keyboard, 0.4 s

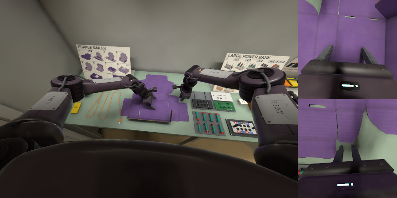R 264 686 425, 0 100 0, -5 0 100, 24. L 44 680 377, 54 84 -5, -9 0 -100, 89. Base. Head 6 58. Camera 698, 0 85 52, 100 0 0

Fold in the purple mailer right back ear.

R> a11 w1
